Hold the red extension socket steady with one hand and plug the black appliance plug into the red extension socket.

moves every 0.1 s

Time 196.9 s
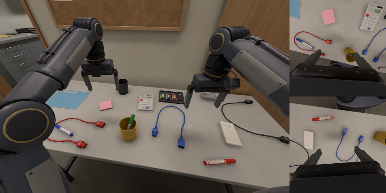C538 R555576333500600500400500496110e578540260 L454573356500600500600500504110e439544285

B509513501
B505507501
hold
hold
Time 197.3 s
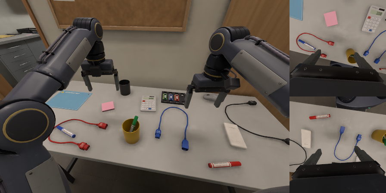C538 R555576333500600500400500496110e576540261 L454572356500600500600500504110e438544286

hold
hold
hold
hold
R513502498499498500460 L497503498501503500460
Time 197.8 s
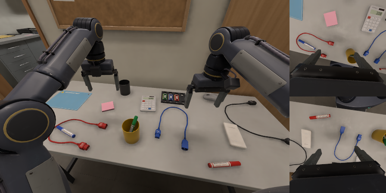C538 R555576333500600500400500495110e576540261 L454573357500600500600500504110e438544286

R528504497499495500460 L495507498502507500460
R543507496498493500460 L493510497503510500460
R551508495497492499460 L492512497503512500500
R555510495497491499460 L490513497504513500460
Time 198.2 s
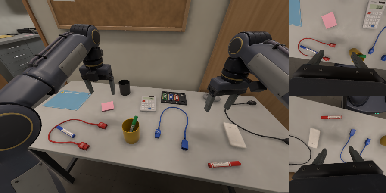C537 R574579332500600496401500485069e577540258 L451577356500600504599500489084e434542282

R556510495497490499474 L489514497504514499460
R555510495497490499500 L490513496504515499471
R554511495497489499500 L491514497504515499500
R555512495497489498500 L491515497504515499500
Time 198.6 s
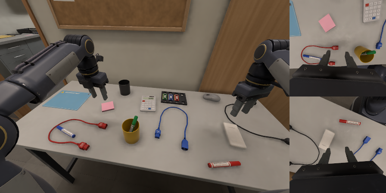C537 R597584330502600492405499470048e578540259 L447584355503600509595500468048e429541275

R555512495496489498500 L491515497504516498500
R554512495496488498500 L492515497504517498500
R554513495497488498500 L492515497504517498500
R555514495497487497500 L493516496505518497500
